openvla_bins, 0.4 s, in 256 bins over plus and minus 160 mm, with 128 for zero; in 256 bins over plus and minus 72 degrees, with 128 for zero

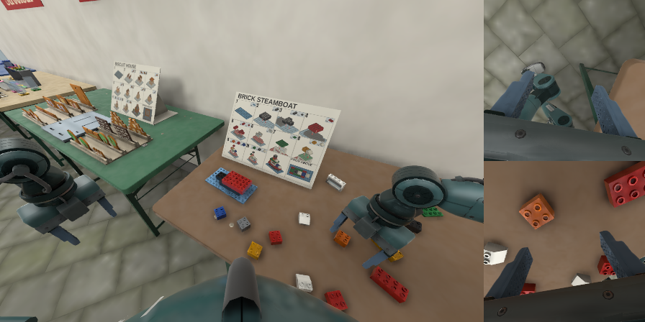R 276 212 410, -18 80 57, 43 59 -69, 85. L -366 158 398, 0 77 64, 52 -55 66, 73. Base. Head 0 40. Camera 1259, 0 -77 -64

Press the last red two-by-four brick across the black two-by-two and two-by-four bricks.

183 164 99 126 111 118 196 128 128 128 128 128 128 168 128 128 128 128 128
